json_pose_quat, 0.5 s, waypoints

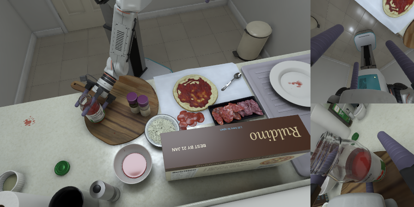R 312 -696 87, -6 -94 -34, -100 3 7, 99. L 545 -48 342, 0 0 -100, 0 -100 0, 116. Camera 812 -807 777, -34 38 -86, 82 57 -7
{"right": {"position": [0.312, -0.696, 0.087], "rotation": [0.432, 0.584, -0.575, 0.377], "gripper": 0.099}, "left": {"position": [0.545, -0.048, 0.342], "rotation": [0.001, -1.000, 0.000, 0.001], "gripper": 0.116}}

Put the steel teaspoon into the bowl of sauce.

{"right": {"position": [0.312, -0.691, 0.090], "gripper": 0.116}, "left": {"position": [0.544, -0.048, 0.342], "rotation": [0.001, -1.000, 0.000, 0.000]}}
